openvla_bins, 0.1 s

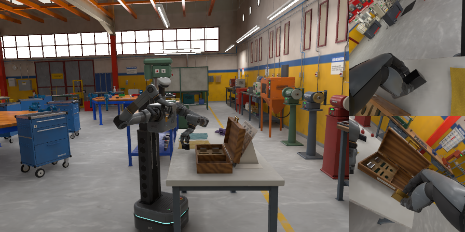R -51 3 1843, 3 99 14, 99 -1 -13, 8, tips 17 33 123, 24 58 125, 6 58 124, -14 43 56. L 94 236 2170, 5 99 16, 80 -14 59, 19, tips 17 -28 123, 25 -64 125, 6 -64 125, -13 -42 57. Base. Camera 1429, -3 -99 -15

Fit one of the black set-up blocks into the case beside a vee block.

128 128 128 128 128 128 0 128 128 128 128 128 128 128 128 128 128 128 128 128 118 126 128 128 128 11 128 128 128 128 128 128 128 128 128 128 128 128 128 128 128
